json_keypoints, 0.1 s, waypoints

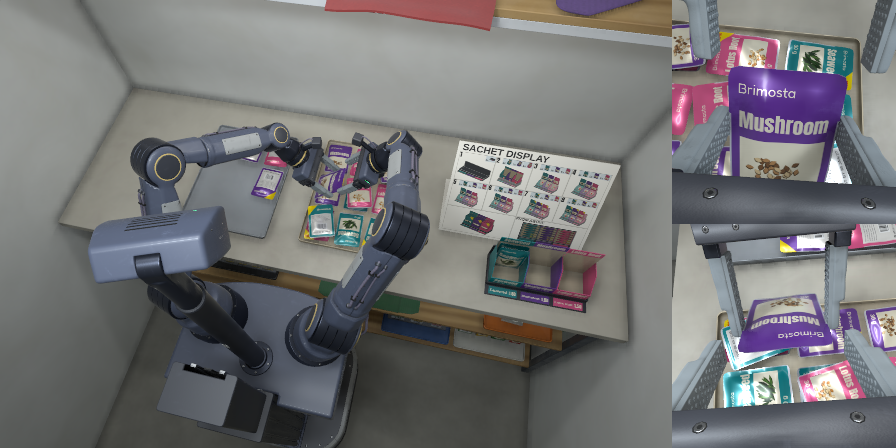R 483 -140 227, 0 67 -74, 100 0 0, 89. L 483 -95 185, -1 -66 -75, -100 1 0, 79. Base. Camera -187 -321 1305, 43 15 -89, 22 -97 -5
{"right": {"points": [482.7, -220.2, 316.4, 427.8, -139.6, 227.6, 537.3, -140.0, 227.0]}, "left": {"points": [483.6, -15.9, 275.2, 433.5, -95.1, 185.4, 532.5, -95.8, 185.3]}, "base": [0.0, 0.0, 0.000]}

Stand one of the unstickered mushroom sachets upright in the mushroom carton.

{"right": {"points": [483.3, -204.8, 300.5, 428.5, -124.3, 211.6, 538.0, -124.7, 211.2]}, "left": {"points": [483.7, -15.6, 275.2, 435.6, -94.9, 185.5, 530.5, -95.6, 185.4]}}
